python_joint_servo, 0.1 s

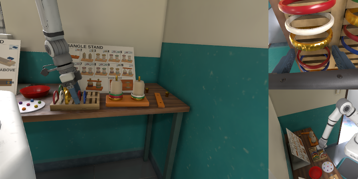R joints -53 41 120 -49 24 127, 387 321 45, 27 -16 -95, 48 88 -1, 77. Torso joints 489. Base. Camera 164 -290 302, 64 70 -32, 75 -66 7
arm.servo_j([-0.926, 0.717, 2.100, -0.848, 0.420, 2.217])
arm.gripper.move(0.077)
torso.move(0.489)
base.move(0.000, 0.000, 0.000)

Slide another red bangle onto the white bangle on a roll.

arm.servo_j([-0.925, 0.715, 2.099, -0.846, 0.421, 2.214])
arm.gripper.move(0.063)
